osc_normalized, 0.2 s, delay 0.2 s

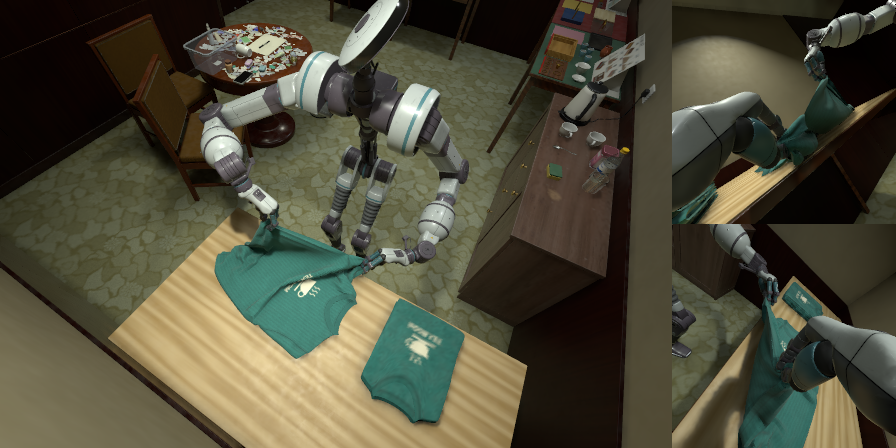R 502 -155 1022, 10 -1 -100, 1 100 -1, 0, tips 15 58 150, 30 71 156, 5 76 157. L 393 244 846, 62 -54 -57, -43 37 -82, 0, tips 19 -54 151, 31 -66 154, 3 -68 156. Base. Camera 985 370 2012, -51 -24 -83, -49 87 5

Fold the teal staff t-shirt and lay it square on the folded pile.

[-0.004, 0.003, -0.001, 0.000, 0.000, 0.000, 1.00, 0.000, 0.000, 0.000, 0.000, 0.000, 0.000, 0.000, 0.000, 0.000, 0.019, -0.020, -0.027, 0.004, 0.011, -0.003, 1.00, 0.000, 0.000, 0.000, 0.000, 0.000, 0.000, 0.000, 0.000, 0.000, 0.000, 0.000, 0.000]
